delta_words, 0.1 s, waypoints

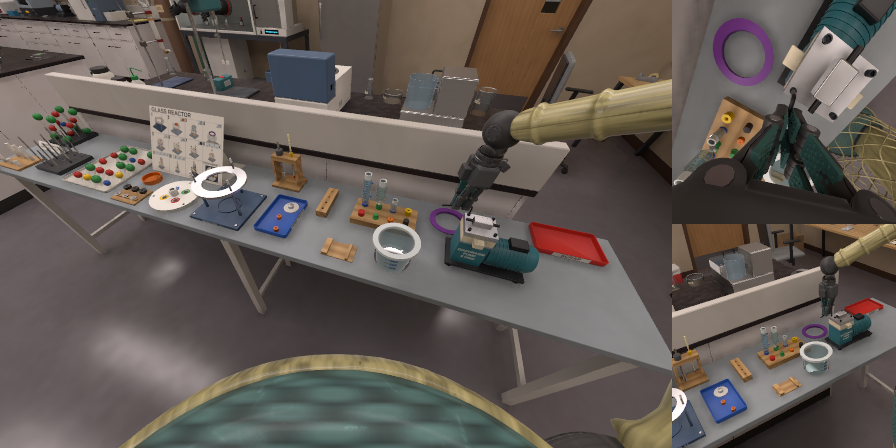R 383 488 561, -6 100 1, -7 0 -100, 4. Base. Head 0 46. Camera 695, 0 72 70, 100 0 0

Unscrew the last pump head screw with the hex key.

R right 12 near 31 ccw 51 close 4 B500500500 E502499
